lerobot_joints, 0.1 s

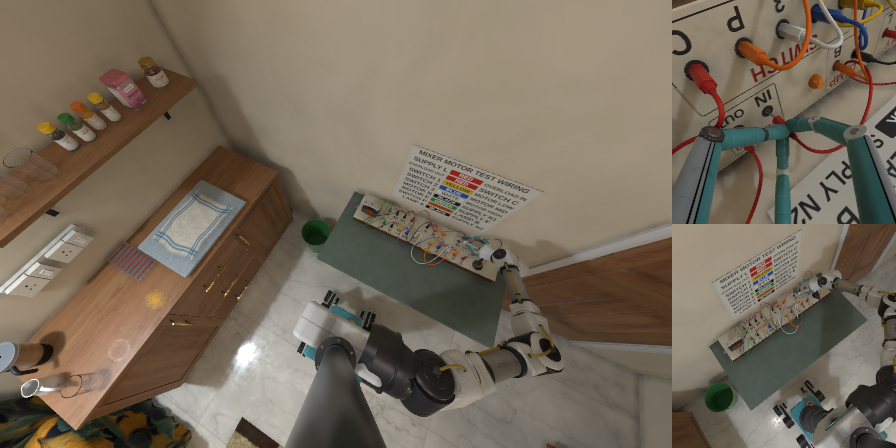R joints 58 56 -78 71 110 -34 -46, 715 -380 847, 52 45 -73, 56 46 69, 0, tips 0 0 196, 8 3 199, -8 3 199. Torso joints 454. Base. Camera 33 17 1957, 37 20 -91, 46 -89 -1
{"j1.pos": 58.3, "j2.pos": 56.0, "j3.pos": -78.1, "j4.pos": 70.8, "j5.pos": 110.1, "j6.pos": -34.1, "j7.pos": -46.2, "grip.pos": 0, "thumb_x.pos": 0.0, "thumb_y.pos": 0.0, "thumb_z.pos": 196.2, "index_x.pos": 8.4, "index_y.pos": 2.9, "index_z.pos": 198.8, "middle_x.pos": -8.3, "middle_y.pos": 2.9, "middle_z.pos": 198.9, "t1.pos": 454.4, "forward.pos": 0.0, "left.pos": 0.0, "turn_left.pos": 0.0}

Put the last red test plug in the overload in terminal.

{"j1.pos": 56.9, "j2.pos": 55.5, "j3.pos": -76.7, "j4.pos": 69.4, "j5.pos": 111.8, "j6.pos": -33.9, "j7.pos": -48.8, "grip.pos": 19, "thumb_x.pos": 0.0, "thumb_y.pos": 17.7, "thumb_z.pos": 188.4, "index_x.pos": -22.4, "index_y.pos": -12.6, "index_z.pos": 182.9, "middle_x.pos": 22.4, "middle_y.pos": -13.4, "middle_z.pos": 183.0, "t1.pos": 454.4, "forward.pos": 0.0, "left.pos": -0.1, "turn_left.pos": 0.0}
